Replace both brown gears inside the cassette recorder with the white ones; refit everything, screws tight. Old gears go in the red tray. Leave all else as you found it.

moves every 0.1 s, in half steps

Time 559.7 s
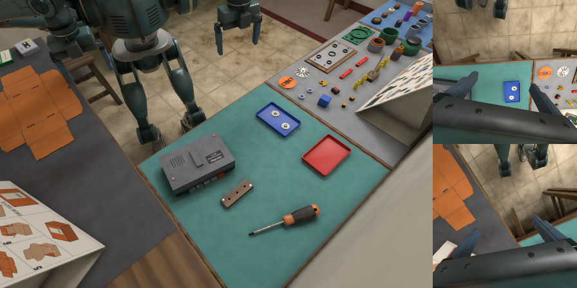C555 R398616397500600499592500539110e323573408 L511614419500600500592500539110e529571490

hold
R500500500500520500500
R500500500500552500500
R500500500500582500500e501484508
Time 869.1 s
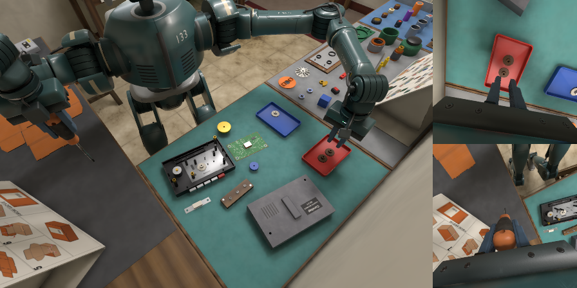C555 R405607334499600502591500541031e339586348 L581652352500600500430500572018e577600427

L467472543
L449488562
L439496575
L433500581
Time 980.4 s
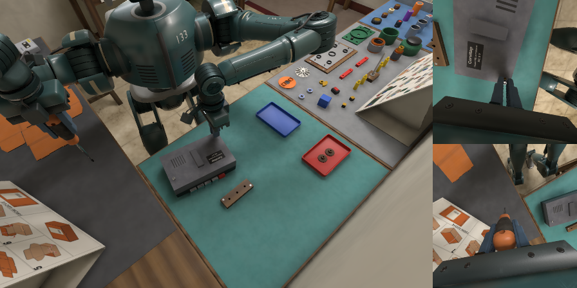C555 R405607334498600502594501535031e339586348 L490650362500600501453500588008e558587392

hold
L498504501
L498508501
L498512501500502500500
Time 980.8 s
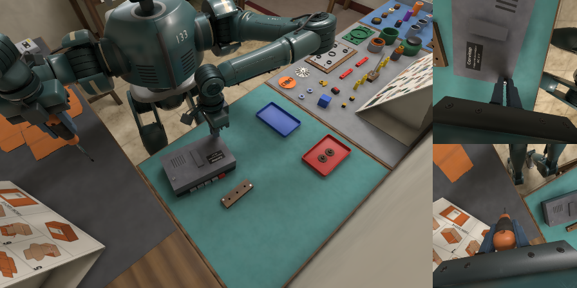C555 R405607334498600502594501535031e339586348 L490651362500600501453499588008e558588392

L500514500
hold
L500502500
hold
hold
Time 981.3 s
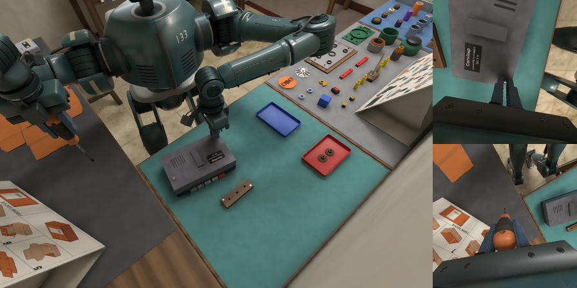C555 R405607334498600502594501535031e339586348 L490652362500600500454500589008e558589391

L500502500500500500510
hold
hold
hold
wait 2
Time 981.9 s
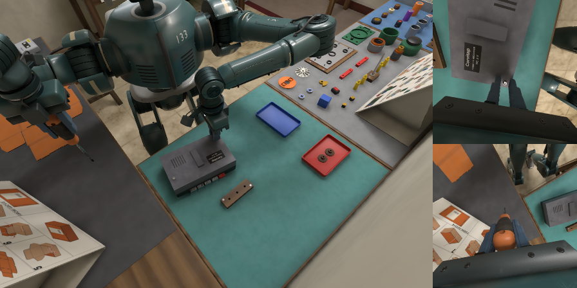C555 R405607334498600502594501535031e339586348 L490653362500600500454500589018e558589391

R526500494500492500500 L504480499
R554502490500482500500 L511462496
R584504485500470500500e558460461 L536464488
R602504480499464498500e575456454 L561478481
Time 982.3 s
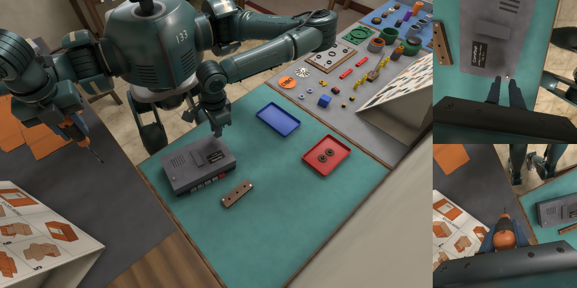C555 R414607332498600502589501546031e346581343 L493647361500600500454500589018e560587394

R612504479499462498500e588460451 L585486472
R614506478499460498500e595468451 L600490466
R612506479501460497500e599478456 L607494466
R612504479501460497500e603482463 L609494465
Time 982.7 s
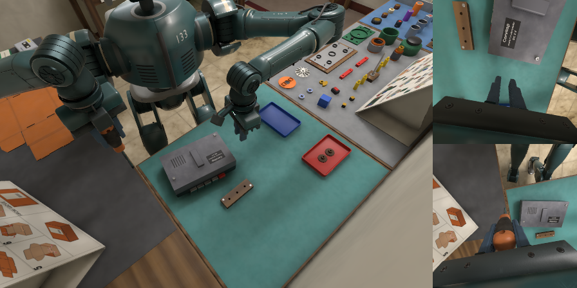C555 R438608328498600502572500569031e366574333 L513645354500600500454499589018e568589405

R610506479499460498500e604488469 L607494466
R606504481499462498500e600492477 L607494466500498500500
R584504485499470498500e582496484 L605494466
R560502488499480498500e557498491 L604494464
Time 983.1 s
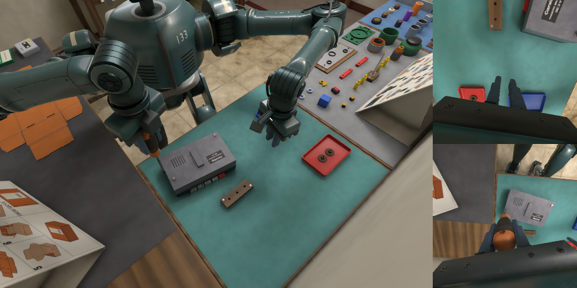C555 R459610325498600501552500585031e386572328 L535644348499600501453499588018e572592413

R531500492499488498500 L606492464
L599494467
L580494474
L555496481
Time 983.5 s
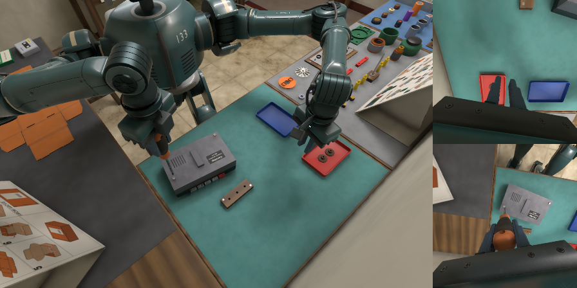C555 R463610324498600501547500588031e390572328 L556643341499600501453499588018e573593414

L528498489
hold
hold
hold
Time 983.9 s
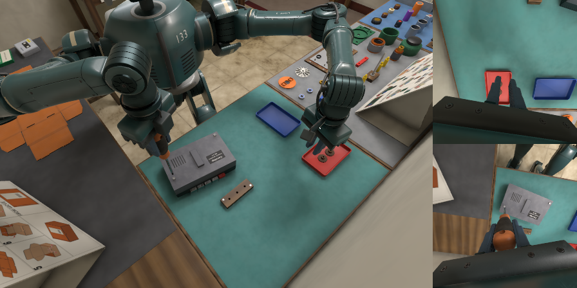C555 R463610324498600501548500588031e390572328 L559642340499600500453499588018e573593413

L500500500
R500500500
R500508500
R497516499498502501500
R497520499
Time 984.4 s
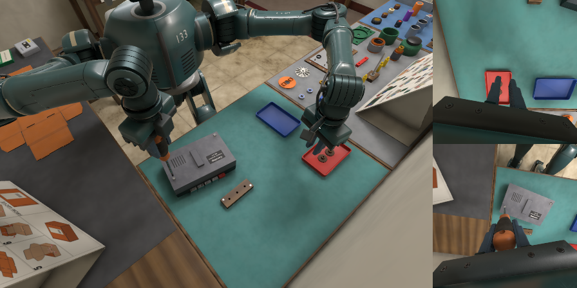C555 R463612324498600500548501588031e389573327 L559642340500600500453499588018e573593413

R498520501500500500500
R500520500
R500518500500506500500
R500510500500534500500
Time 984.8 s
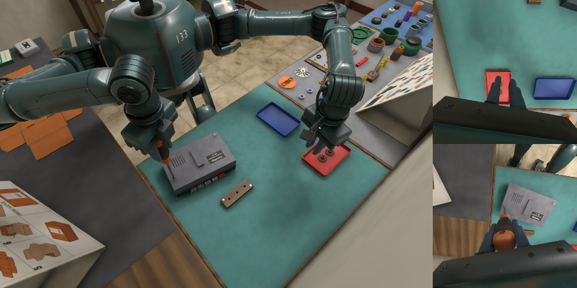C555 R462615324498600500552501586031e389575327 L559642340500600500453500588018e573593413

R499506498498568501500
R499506498500596500500e495482510
R499506496500612500500
R497506499500618500500
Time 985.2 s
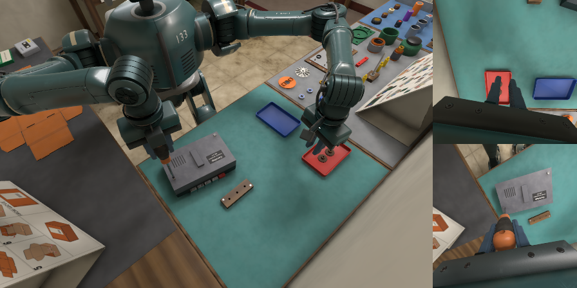C555 R462615323499600501594501534031e388572328 L559642340500600500453500588018e573593413

R497506499501618502500e492476514
R498506501501618502500
R498506501501618502500
R498506501499620503500e494474517
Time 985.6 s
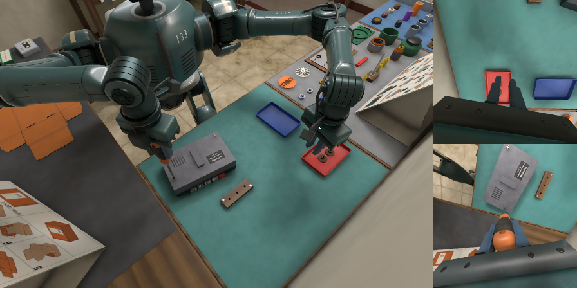C555 R462615323500600501588501453031e387567331 L559642340500600500453500588018e573593413

R498506501500620500500
R499506503500618500500
R499506503501618502500e500470522
R501506502501620502500
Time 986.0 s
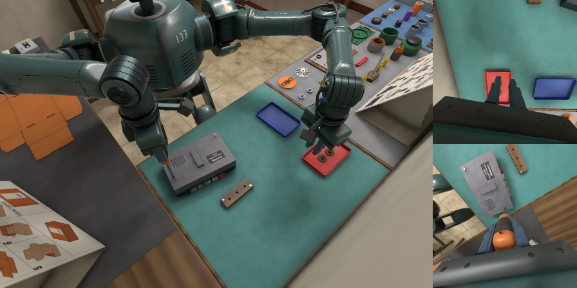C555 R461615323501600500523500403031e386561335 L559642340500600500453500588018e573593413

R501506504501618502500
R501506504500616500500e506468526
R501506504500618500500
R503506503500618500500
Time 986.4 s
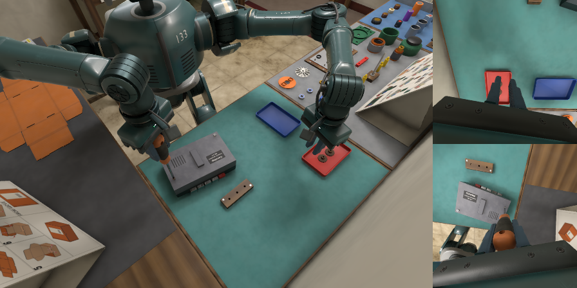C555 R461615324501600499443500418031e387554340 L559642340500600500453500588018e573593413

R503506501500618500500e514468531
R503506501500618500500e512478521
R503506501500620500500e509486514
R504506499500620500500e508494505
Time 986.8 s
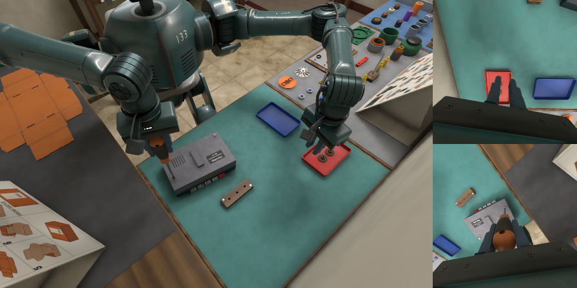C555 R461615324500600498401500487031e389549345 L559642340500600500453500588018e573593413

R504506499498620501500e506500500
R503506497498618501500e505504496
R503506497498616501500e504500499
R500506496498608501500e504502499
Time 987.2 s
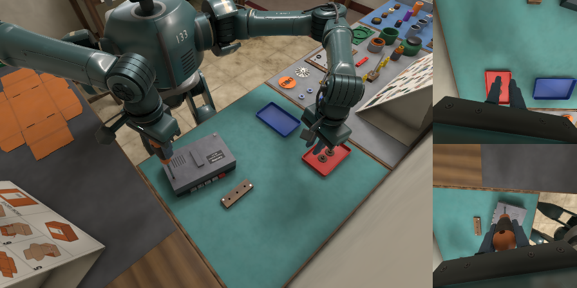C555 R462615324499600498423500564031e390549345 L559642340500600500453500588018e573593413

R501502497498592501500
R501502497498554501500
R501502497498522501500
hold
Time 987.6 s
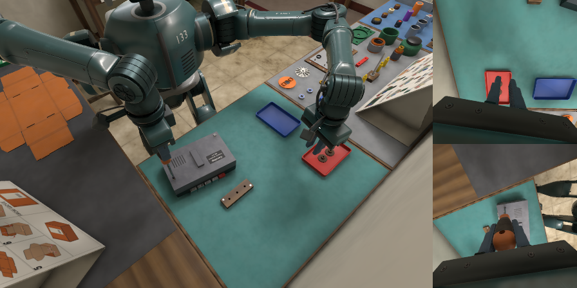C555 R462615324498600498449501586031e391549346 L559642340500600500453500588018e573593413

hold
R500496500
R501488502500494500500
R499488503500464500500
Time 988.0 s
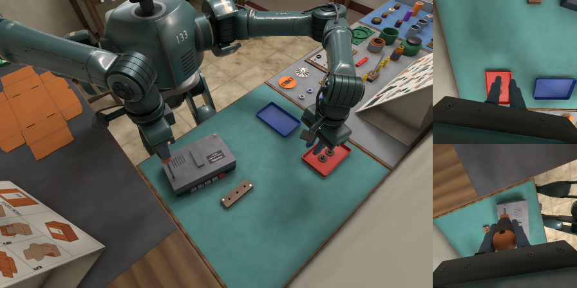C555 R462614324498600498446500584031e391548346 L559642340500600500453499588018e573593413

R499494503500432500500
R498500501500404500500
R498500501499392498500
R498500501501384497500
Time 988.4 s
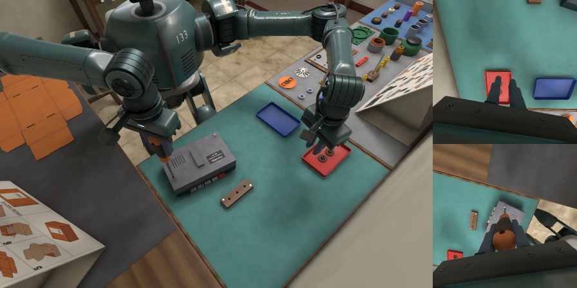C555 R462614324500600497405500530031e388553341 L559642340500600500453500588018e573593413

R498500501502384499500
R497500499500384500500e491526478
R497500499500382500500
R497500499499382498500
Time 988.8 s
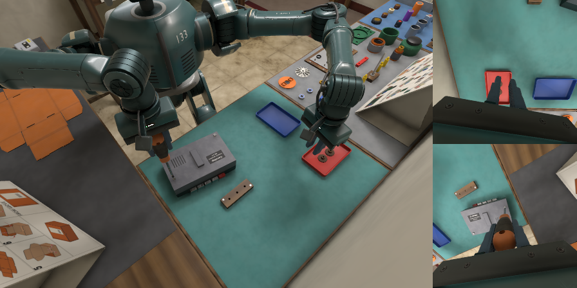C555 R461614324500600498414499448031e386559336 L559642340500600500453500588018e573593413

R497500499500384500500
R499500498500384500500e495526482
R499500498502384499500
R501500497502384499500
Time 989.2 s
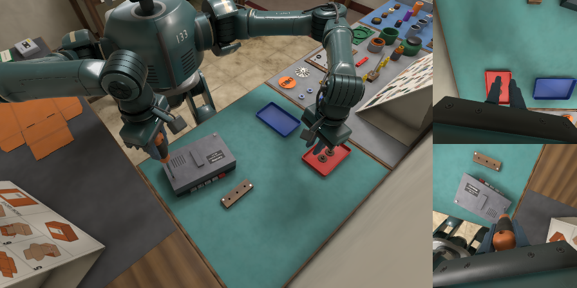C555 R461614324501600499481500402031e385566332 L559642340500600500453500588018e573593413

R501500497500382500500e502526484
R501500497499384498500
R502498499499384498500
R501500497500382500500e506522487
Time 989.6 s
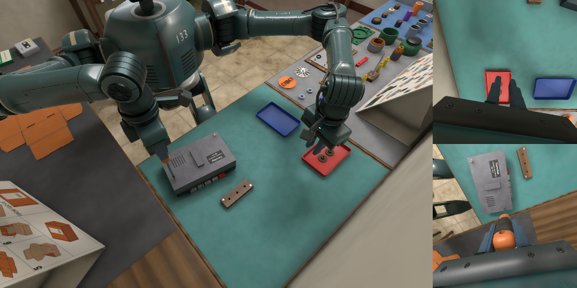C555 R462614324502600500560499420031e386572328 L559642340500600500453499588018e573593413

R502500499500382500500
R502500499500382500500
R502500499500384500500
R504500499500384500500e512518491
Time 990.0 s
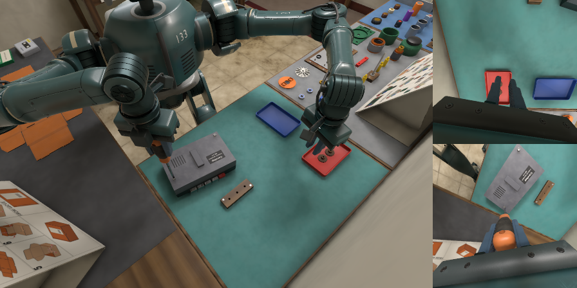C555 R462614323500600501600500491031e388577326 L559642340500600500453499588018e573593413

R503500501500386500500e509508496
R503500503500396500500e505494502
R501500502500410500500
R501498502500446500500
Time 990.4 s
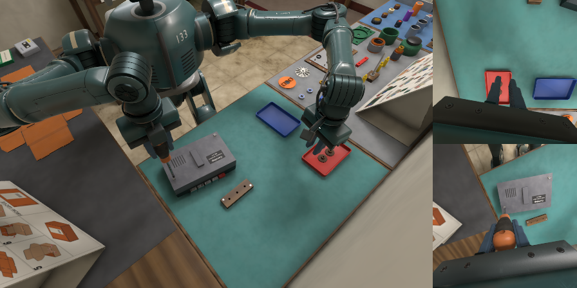C555 R462614324499600501582500557031e389577326 L559642340500600500453500588018e573593413

R500500500
hold
R500500500500500500500
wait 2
R499500498
R497508499
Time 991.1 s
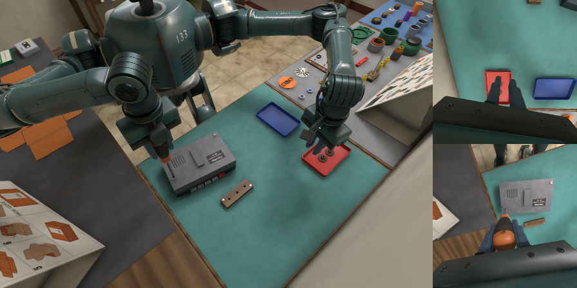C555 R462614324499600501580500560031e389578325 L559642340500600500453499588018e573593413

R498514501500506500500
R500512500500534500500e495494504
R499504498501568502500e494486507
R499504498501596502500
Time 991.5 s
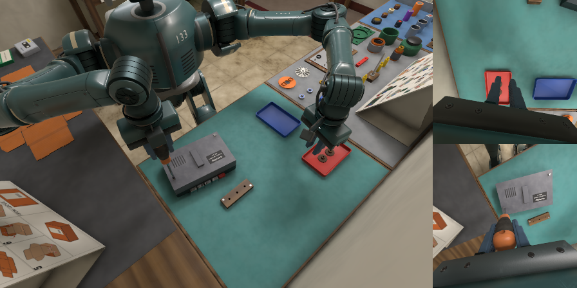C555 R462616324499600501592500539031e388577326 L559642340500600500453500588018e573593413

R497504499500610500500
R496504501500616500500e489480511
R498504501500616500500
R498504501501618502500e492474514
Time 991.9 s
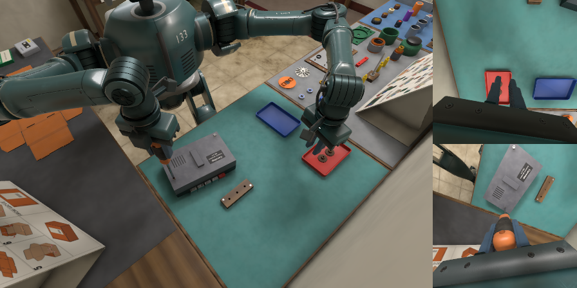C555 R462616323501600501592500462031e386573328 L559642340500600500453500588018e573593413

R499504503501620502500
R499504503501618502500
R499504503500616500500e496474517
R499504503500618500500
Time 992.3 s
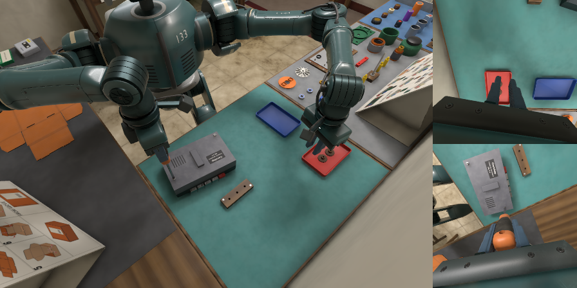C555 R461616324501600500534500406031e385568331 L559642340500600500453499588018e573593413

R501504504500620500500
R501504504501620502500e503470518
R503504503501618502500
R501504504500618500500
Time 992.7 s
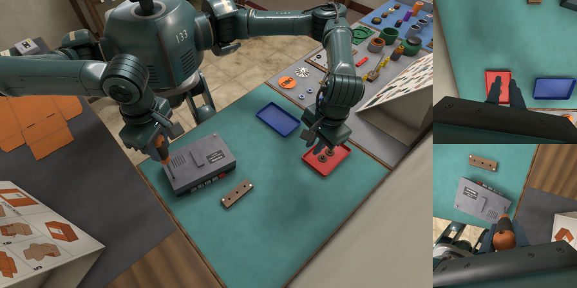C555 R461616324501600499452499413031e385562335 L559642340500600500453500588018e573593413

R503504501500616500500e505470524
R503504501502618499500
R503504501500618500500
R503504501500620500500e515466528
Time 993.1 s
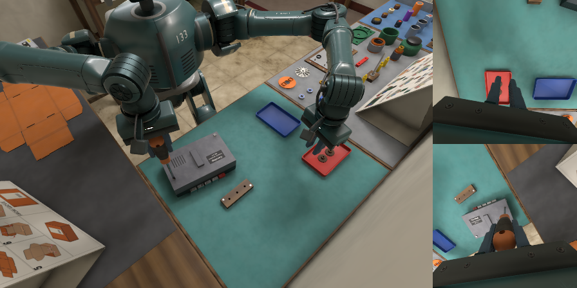C555 R461615324501600498403500477031e387556339 L559642340500600500453499588018e573593413

R504504500500616500500
R504504499501618502500
R504504499500616500500e515482516
R502504499500606500500
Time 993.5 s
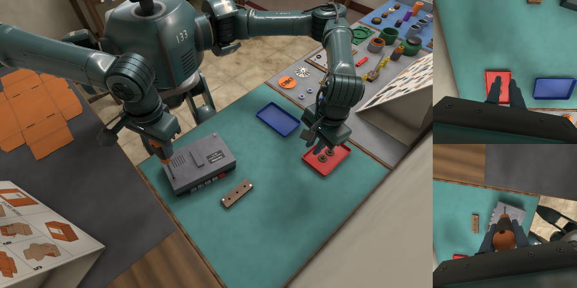C555 R462615324499600498418501557031e390550345 L559642340500600500453500588018e573593413

R501504497500590500500e504500500
R501504497500554500500
hold
R500504500500504500500
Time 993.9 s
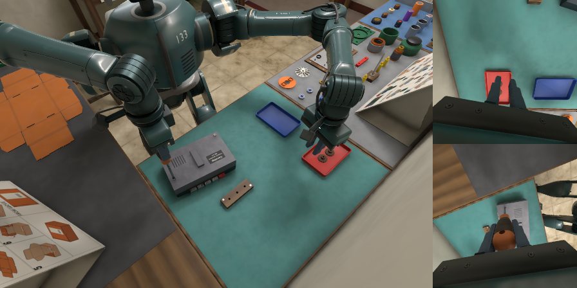C555 R462615324499600498448501585031e390549345 L559642340500600500453499588018e573593413

hold
R500502500
R500496500
R501488502500494500500
